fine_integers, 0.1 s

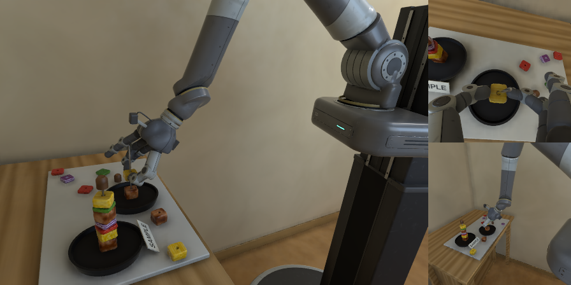R 685 2 94, 60 18 -78, 43 -90 12, 28, tips 0 -29 157, 30 100 175, 0 23 159, -30 100 175. Base. Camera 548 671 443, -13 -93 -35, -99 11 7
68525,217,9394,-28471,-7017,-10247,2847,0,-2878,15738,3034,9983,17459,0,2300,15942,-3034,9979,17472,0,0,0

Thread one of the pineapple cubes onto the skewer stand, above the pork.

68441,228,7270,-28478,-7001,-10295,1386,0,-2425,15575,3034,9950,17476,0,1585,15672,-3034,9950,17487,22,0,1
